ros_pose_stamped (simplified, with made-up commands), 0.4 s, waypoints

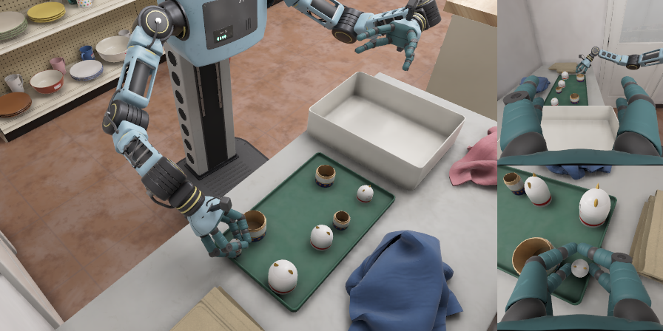R 646 -398 845, 60 35 -72, 50 -87 -1, 0, tips 19 -10 128, 19 4 126, -19 18 130, -19 -18 130. L 545 152 1054, 14 -99 -7, -99 -14 -3, 112, tips 19 66 131, 19 -66 131, -19 -66 131, -19 66 131. Camera 1036 -665 1589, -55 42 -72, 63 78 -2
right_pose: {position: {x: 0.6464, y: -0.3977, z: 0.8454}, orientation: {x: -0.895, y: -0.238, z: -0.363, w: 0.099}}
right_gripper: {position: 0.0000}
right_thumb: {thumb_x: 0.0186, thumb_y: -0.0099, thumb_z: 0.1276}
right_index: {index_x: 0.0186, index_y: 0.0035, index_z: 0.1257}
right_middle: {middle_x: -0.0186, middle_y: 0.0178, middle_z: 0.1305}
right_ring: {ring_x: -0.0186, ring_y: -0.0182, ring_z: 0.1303}
left_pose: {position: {x: 0.5453, y: 0.1521, z: 1.0541}, orientation: {x: 0.546, y: -0.486, z: 0.522, w: 0.439}}
left_gripper: {position: 0.1117}
left_thumb: {thumb_x: 0.0186, thumb_y: 0.0661, thumb_z: 0.1310}
left_index: {index_x: 0.0186, index_y: -0.0662, index_z: 0.1310}
left_middle: {middle_x: -0.0186, middle_y: -0.0662, middle_z: 0.1310}
left_ring: {ring_x: -0.0186, ring_y: 0.0662, ring_z: 0.1310}

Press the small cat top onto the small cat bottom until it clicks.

right_pose: {position: {x: 0.6466, y: -0.3974, z: 0.8421}, orientation: {x: -0.895, y: -0.238, z: -0.363, w: 0.100}}
right_gripper: {position: 0.0004}
right_thumb: {thumb_x: 0.0186, thumb_y: -0.0092, thumb_z: 0.1269}
right_index: {index_x: 0.0186, index_y: 0.0025, index_z: 0.1247}
right_middle: {middle_x: -0.0186, middle_y: 0.0019, middle_z: 0.1246}
right_ring: {ring_x: -0.0186, ring_y: -0.0025, ring_z: 0.1244}
left_pose: {position: {x: 0.5454, y: 0.1521, z: 1.0540}, orientation: {x: 0.546, y: -0.486, z: 0.522, w: 0.438}}
